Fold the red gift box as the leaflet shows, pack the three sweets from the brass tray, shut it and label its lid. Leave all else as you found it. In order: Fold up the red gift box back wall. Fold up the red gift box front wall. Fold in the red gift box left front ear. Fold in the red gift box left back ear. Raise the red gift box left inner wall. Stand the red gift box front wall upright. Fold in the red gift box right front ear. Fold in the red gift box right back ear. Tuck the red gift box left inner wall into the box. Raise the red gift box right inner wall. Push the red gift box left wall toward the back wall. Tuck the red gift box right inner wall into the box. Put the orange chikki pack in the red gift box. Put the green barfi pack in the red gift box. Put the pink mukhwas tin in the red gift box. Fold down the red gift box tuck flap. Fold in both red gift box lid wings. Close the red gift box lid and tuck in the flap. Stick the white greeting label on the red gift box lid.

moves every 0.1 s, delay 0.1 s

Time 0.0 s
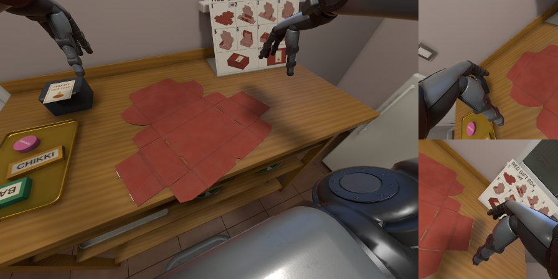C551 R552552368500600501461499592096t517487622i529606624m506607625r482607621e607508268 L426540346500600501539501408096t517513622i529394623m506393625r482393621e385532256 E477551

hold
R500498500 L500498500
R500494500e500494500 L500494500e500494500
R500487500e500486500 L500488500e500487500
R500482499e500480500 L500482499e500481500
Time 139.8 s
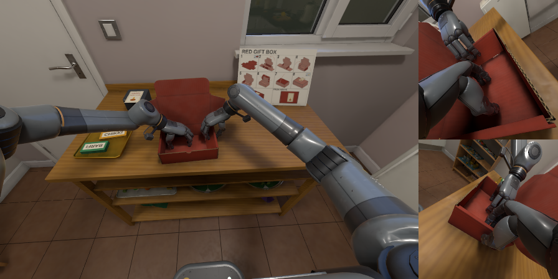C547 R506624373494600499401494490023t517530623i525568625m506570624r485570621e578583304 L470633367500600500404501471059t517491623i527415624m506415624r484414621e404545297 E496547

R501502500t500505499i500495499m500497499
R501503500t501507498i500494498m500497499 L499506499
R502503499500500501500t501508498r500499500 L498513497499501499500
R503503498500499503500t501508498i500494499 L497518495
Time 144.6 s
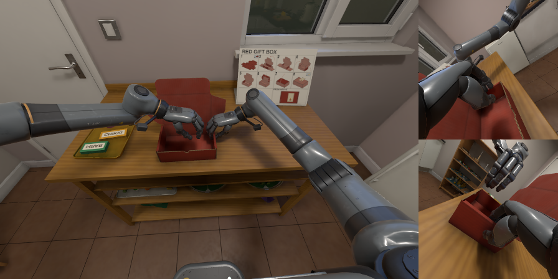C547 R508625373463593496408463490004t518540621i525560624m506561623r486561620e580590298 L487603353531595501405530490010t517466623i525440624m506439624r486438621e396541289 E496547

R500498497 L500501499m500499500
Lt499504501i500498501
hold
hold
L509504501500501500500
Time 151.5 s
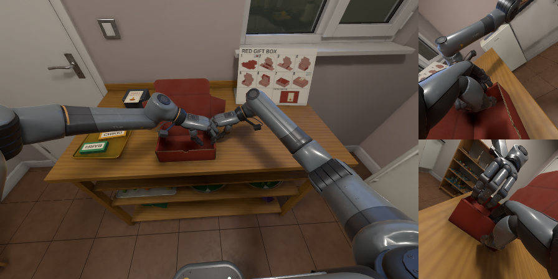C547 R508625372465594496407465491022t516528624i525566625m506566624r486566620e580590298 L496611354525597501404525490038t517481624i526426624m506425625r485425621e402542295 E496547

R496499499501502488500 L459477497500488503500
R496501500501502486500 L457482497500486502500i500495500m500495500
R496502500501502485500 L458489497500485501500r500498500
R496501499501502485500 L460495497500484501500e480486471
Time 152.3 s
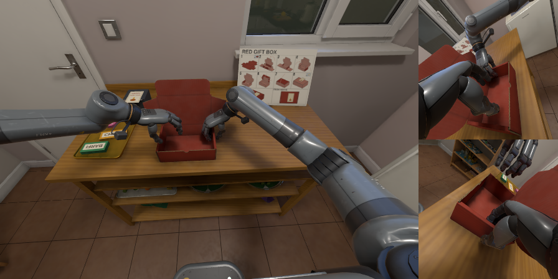C547 R506625373499600500400499495017t517531624i525564625m506564625r486564620e579584303 L460603352518598511417522448060t516491624i527415624m506415625r484415621e383530269 E496547

Rt500505500i499495500m500494500r500496500 L464500497500484500500
Rt500505500i499495500m500494500r500496500 L466500497500484501500
Rt500505500i499495500m500495500r500496500 L472500498500487501500
Rt500502499i500499499m500499499r500495500 L481500498500492500500
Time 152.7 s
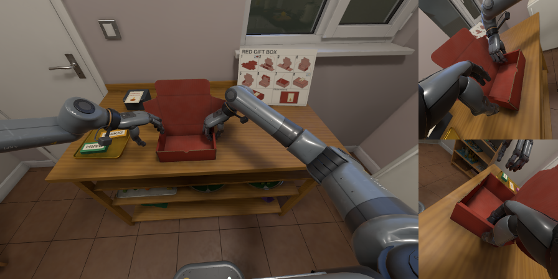C547 R506625373500600499400500495007t517535624i525559625m506559626r486559621e579583303 L446603351515598516431522431060t516491624i527415624m506415625r484415621e379528259 E496547

Rt502516494i499492497m500496497r501494500 L490501499499496500500
R502501502t504530486i499485493m500492495r500497499
R506500507500501500500t506538479i498479490m500489494r500495498
R510500514t505536480m500489495r500494498
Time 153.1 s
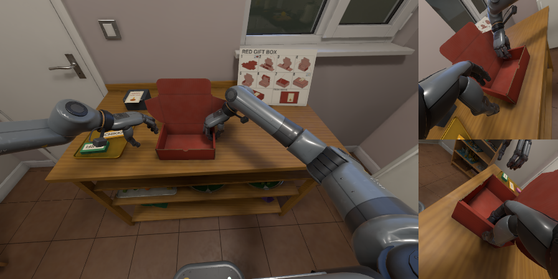C547 R507625374500600500400500496004t517538623i524558624m506558624r487557621e578583303 L443603351514598515434521428060t516492624i527415624m506415625r484415621e379527257 E496547

R512500518500501500500r500495498
R513500520t505535481
R514500521500501500500r500494498
R515500521
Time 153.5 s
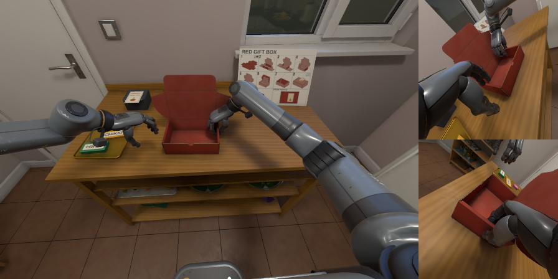C547 R513625382500600499400500497003t517538623i524558624m506558624r487557621e574580307 L443603351514598515434521428060t516491624i527415624m506415625r484415621e379527257 E496547

R515499521501502500500
R514499521
R512500518
R510500515
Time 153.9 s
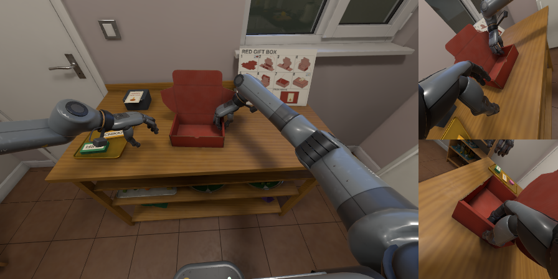C547 R519625391499600500400499498003t517538623i524558624m506557624r487556621e568574310 L443603351514598515434521428060t516491624i527415624m506415625r484415621e379527257 E496547

R506500509500501499500
Rt504527487i499484493m500492496r500495498 L500500500
R501500500t501510497i500494498m500497499r500499499
R501500500500500500500t500499500i500501500m500501500r500501500
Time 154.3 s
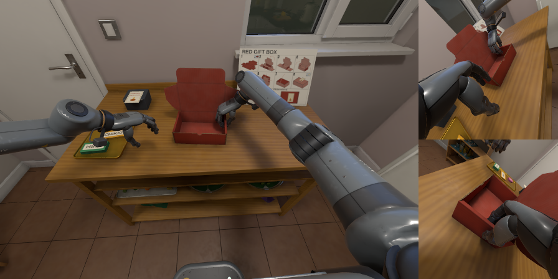C547 R521625393500600500400500499004t517537623i524558624m506557624r487556621e565572312 L443603351514598515434521428060t516491624i527415624m506415625r484415621e379527257 E496547

Rt500499500i500501500r500502500
Rt500499500i500502500m500502500r500502500
Rt500499500i500502500m500503500r500503500
Rt500494500i501506500m500506500r499507500
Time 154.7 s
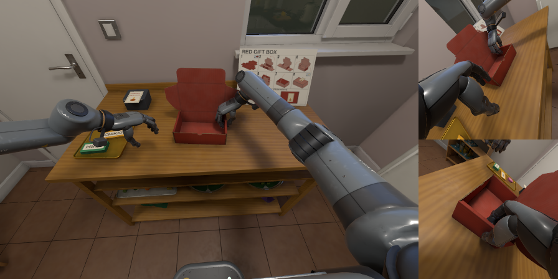C547 R521625394500600499400500499009t517535624i525561625m506560624r486559621e565572312 L443603351514598515434521428060t516492624i527415624m506415625r484415621e379527257 E496547

Rt500487500i501511500m500511500r499510500
Rt500487500i501511500m500510500r499510500
Rt500492500i501506500r499508500
hold
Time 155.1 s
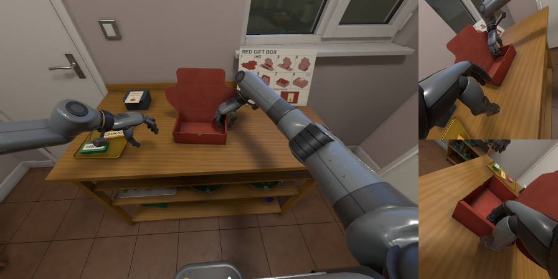C547 R521625394500600500400500499033t517522624i526572625m506571624r485570621e565572312 L443603351514598515434521428060t516491624i527415624m506415625r484415621e379527257 E496547

hold
hold
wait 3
R500498500
R500488500
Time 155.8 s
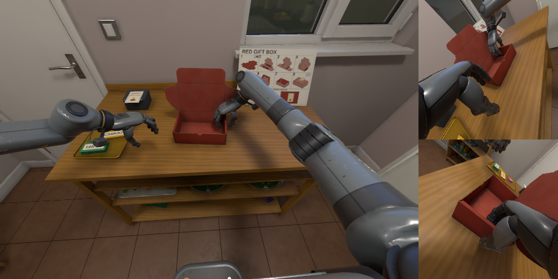C547 R521625394500600499400500499034t517521624i526572625m506572624r485572621e565572312 L443603351514598515434521428060t516491624i527415624m506415625r484415621e379527257 E496547

R501477499
R507468493500502501500
R515465486500505503500t500502500i500498500m500498500r500498500e542503488
R525474476501508504500t500505500m500499500
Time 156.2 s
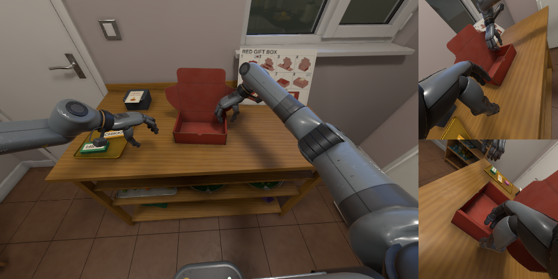C547 R524612391498600500400498503033t517522624i526572625m506571624r485572621e576571309 L443603351514598515434521428060t516492624i527415624m506415625r484415621e379527257 E496547

R533485467501510505500t500502500m500499500
R537490463500511507500
R537491463500512507500
R535492464500512506500
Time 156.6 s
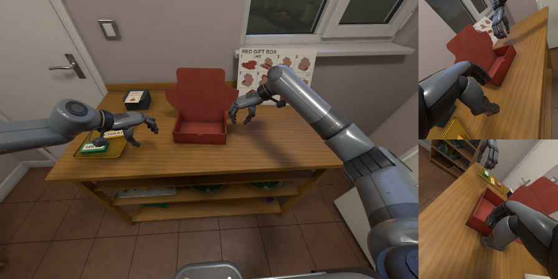C547 R539607376490599503402490519030t517524624i526570625m506571624r485571621e601578292 L443603351514598515434521428060t516491624i527415624m506415625r484415621e379527257 E496547

R534492466500511506500
R528493472500508505500
R520495480499506503500
R510498491
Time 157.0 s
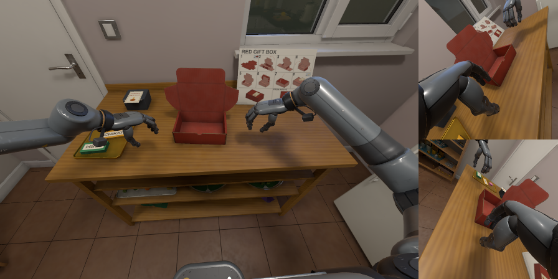C547 R550604363484599506407483532030t517524624i526570625m506570624r485571621e614578275 L443603351514598515434521428060t516491624i527415624m506415625r484415621e379527257 E496547

hold
R499500501500500500500
hold
hold
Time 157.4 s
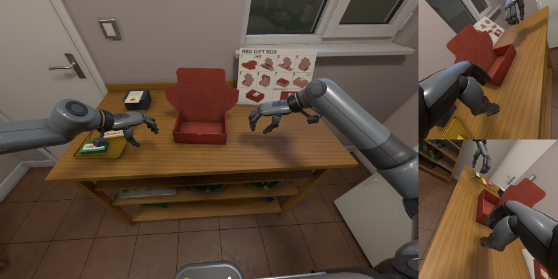C547 R551603363484599506407483533030t517524624i526570625m506570624r485571621e615578274 L443603351514598515434521428060t516491624i527415624m506415625r484415621e379527257 E496547

R501500499
hold
B504500498
B516500494
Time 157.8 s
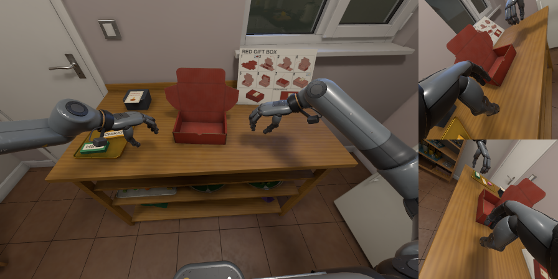C547 R551603363484598506407483533030t517524624i526570625m506570624r485571621e615578275 L443603351514598515434521428060t516492624i527415624m506415625r484415621e379527258 E496547

B532500488
B543499483
B546499481
B540499485
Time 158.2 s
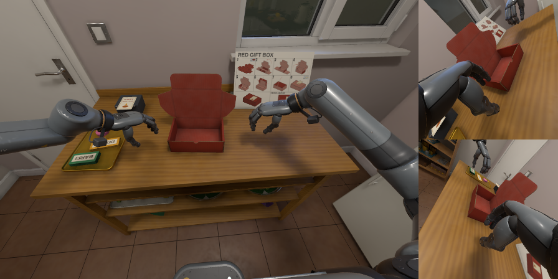C547 R551604362484599505407483533030t517524624i526570625m506570624r485571621e615578273 L443603351514598515434521428060t516491624i527415624m506415625r484415621e379527256 E496547

B527500491
B511500497
hold
hold
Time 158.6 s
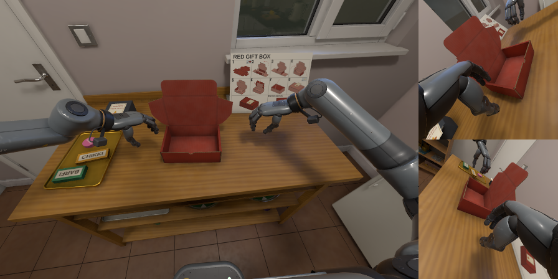C547 R551604362484599505407483533030t517524624i526570625m506570624r485571621e615578274 L443603351514598515434521428060t516491624i527415624m506415625r484415621e379527257 E496547

R500499499
hold
L500502503500500500500
hold
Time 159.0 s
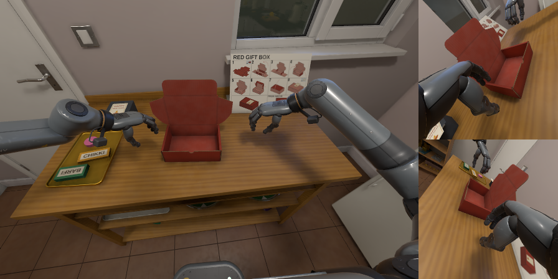C547 R551604362484599505407483533030t517524624i526570625m506570624r485571621e615578273 L443603351514598515434521428060t516491624i527415624m506415625r484415621e379527256 E496547

hold
hold
hold
L491500498t500503500i500498500m500497500r500497500
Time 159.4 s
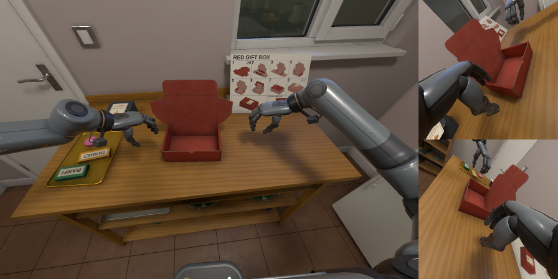C547 R551603363484599506407483533030t517524624i526570625m506570624r485571621e615578274 L443603351514598516434521428060t516491624i527415624m506415625r484415621e379527257 E496547

L480500494
L468499490m500498500
L460498488
L456498487
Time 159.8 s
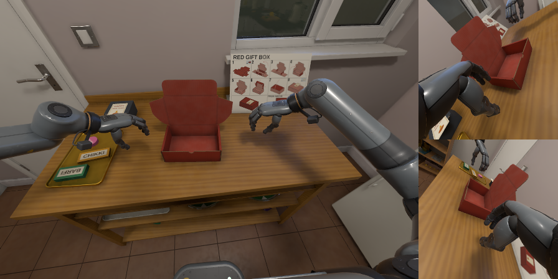C547 R551603363484598506407483533030t517524624i526570625m506570624r485571621e615578274 L430602347514598516434521428065t516494624i527413624m506413625r484412621e376529248 E496547

L456499487
L457499488
L459499488
L467499490
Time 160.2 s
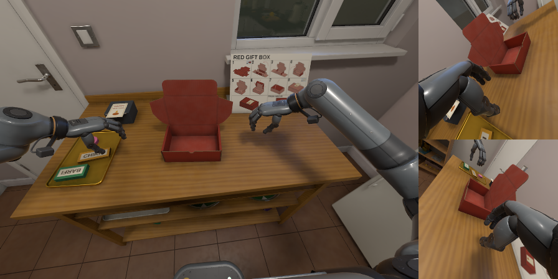C547 R551603363484598505407483533030t517524624i526570625m506570624r485571621e615578274 L411602342514598516434521428065t516494624i527413624m506413625r484412621e375530238 E496547

L477499494
L488500497
hold
hold
